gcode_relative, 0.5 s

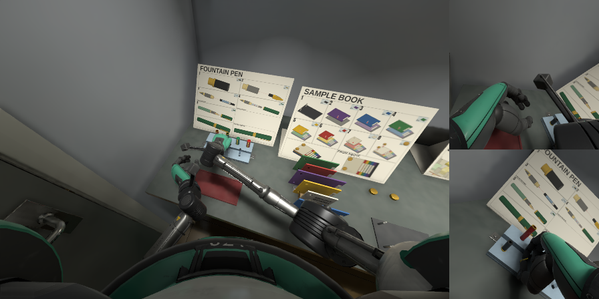R 517 34 18, 23 -5 -97, 95 -21 23, 0, tips 18 37 106, 19 54 108, 7 44 69, -9 40 60, -21 40 55. L 416 136 74, 83 -26 -49, -29 -96 0, 20, tips 15 -30 124, 24 -64 126, 6 -65 125, -10 -40 66, -21 -39 60. Base. Head 1 50. Camera 98 1 572, 60 1 -80, 2 -100 0

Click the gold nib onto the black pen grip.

T1 G91 G1 X1.9 Y6.7 Z29.9 A-0.4 B1.0 C8.2 S0.0
T1 M100 (middle) 0.1 0.1 -2.7
T1 M100 (ring) -0.9 0.9 -1.3
T1 M100 (little) -0.4 1.0 -0.8
T2 G91 G1 X0.0 Y0.0 Z0.0 A0.0 B0.0 C0.0 S19.9
